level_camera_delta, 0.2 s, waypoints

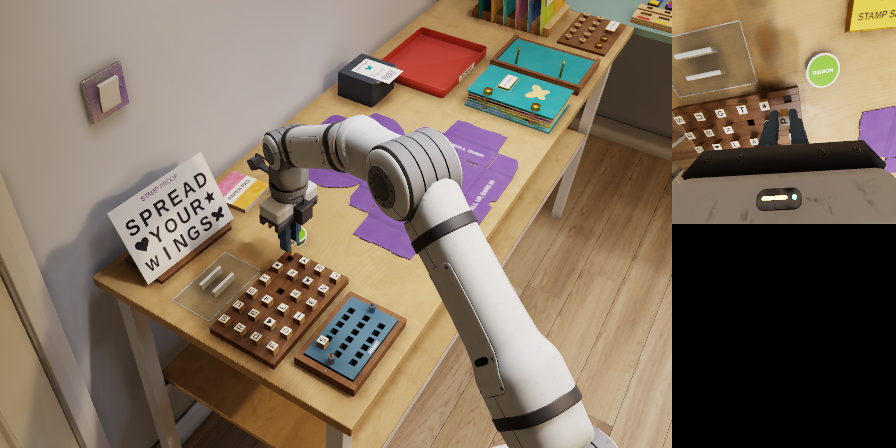R -69 918 939, -1 100 0, 62 1 79, 15. Base. Camera 993, 1 68 73, 100 -2 0

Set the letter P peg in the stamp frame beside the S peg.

R536486411499578500485 B500500500
